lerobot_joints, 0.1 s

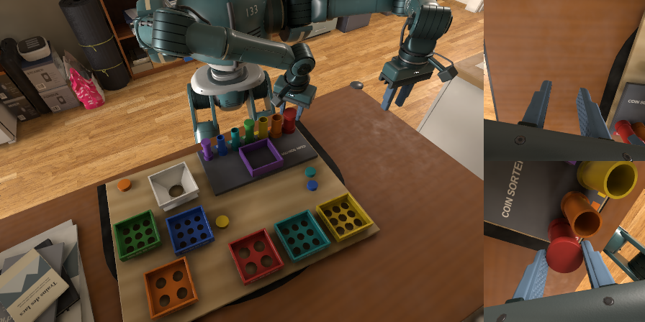R joints 113 -11 -109 90 -53 66 -52, 295 138 108, -19 3 -98, -64 -76 10, 42. L joints 110 70 -96 103 -81 101 -141, 424 369 196, 1 1 -100, 10 -100 -1, 33. Torso joints 335. Base. Camera 913 -119 683, -63 9 -77, 21 98 -5
{"right_j1.pos": 113.1, "right_j2.pos": -11.1, "right_j3.pos": -109.3, "right_j4.pos": 90.2, "right_j5.pos": -53.4, "right_j6.pos": 65.9, "right_j7.pos": -52.0, "right_grip.pos": 38, "left_j1.pos": 109.6, "left_j2.pos": 70.3, "left_j3.pos": -95.8, "left_j4.pos": 103.3, "left_j5.pos": -81.1, "left_j6.pos": 100.7, "left_j7.pos": -141.0, "left_grip.pos": 30, "t1.pos": 335.4, "forward.pos": 0.0, "left.pos": 0.0, "turn_left.pos": 0.0}

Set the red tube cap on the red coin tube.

{"right_j1.pos": 113.1, "right_j2.pos": -11.4, "right_j3.pos": -109.3, "right_j4.pos": 90.7, "right_j5.pos": -53.6, "right_j6.pos": 65.5, "right_j7.pos": -51.4, "right_grip.pos": 30, "left_j1.pos": 109.6, "left_j2.pos": 70.3, "left_j3.pos": -95.8, "left_j4.pos": 103.3, "left_j5.pos": -81.1, "left_j6.pos": 100.7, "left_j7.pos": -141.0, "left_grip.pos": 30, "t1.pos": 335.4, "forward.pos": -0.1, "left.pos": -0.1, "turn_left.pos": 0.0}
